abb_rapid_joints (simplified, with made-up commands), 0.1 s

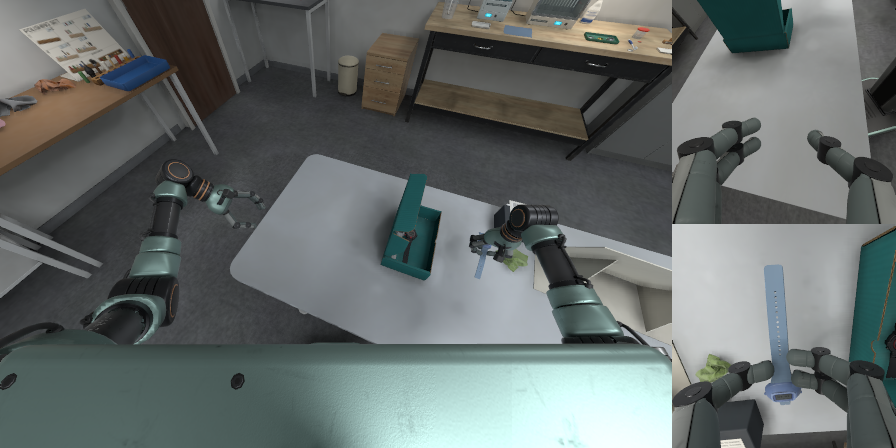R joints 4 41 85 39 -85 -68, 451 -500 126, 8 -5 -100, 44 90 -1, 13, tips 0 -18 130, 12 11 131, -12 14 131. L joints 26 24 71 66 -102 -20, 538 259 223, -1 -68 -73, -94 26 -23, 49, tips 0 34 146, 12 -33 147, -12 -32 147. Torso joints 822. Base. Head 0 57. Camera 123 -1 820, 54 0 -84, 0 -100 0
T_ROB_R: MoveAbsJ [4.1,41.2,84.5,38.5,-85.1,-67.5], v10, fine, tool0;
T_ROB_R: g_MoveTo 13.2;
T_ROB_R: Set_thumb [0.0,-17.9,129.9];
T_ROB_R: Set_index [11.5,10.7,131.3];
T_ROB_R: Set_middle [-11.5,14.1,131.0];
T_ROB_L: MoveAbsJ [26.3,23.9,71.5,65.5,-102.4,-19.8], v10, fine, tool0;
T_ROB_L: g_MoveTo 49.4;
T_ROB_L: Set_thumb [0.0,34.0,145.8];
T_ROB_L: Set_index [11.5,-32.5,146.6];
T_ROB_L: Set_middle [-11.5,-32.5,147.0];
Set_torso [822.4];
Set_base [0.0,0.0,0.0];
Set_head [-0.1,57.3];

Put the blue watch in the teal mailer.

T_ROB_R: MoveAbsJ [3.6,34.7,92.3,30.4,-87.4,-63.8], v400, fine, tool0;
T_ROB_R: g_MoveTo 0.0;
T_ROB_R: Set_thumb [0.0,-11.9,126.8];
T_ROB_R: Set_index [11.5,4.7,128.1];
T_ROB_R: Set_middle [-11.5,9.0,128.5];
T_ROB_L: MoveAbsJ [26.3,23.9,71.4,65.5,-102.4,-19.9], v10, fine, tool0;
T_ROB_L: g_MoveTo 50.1;
T_ROB_L: Set_thumb [0.0,34.3,146.1];
T_ROB_L: Set_index [11.5,-32.6,146.6];
T_ROB_L: Set_middle [-11.5,-32.8,147.0];
Set_base [-0.1,0.2,0.0];
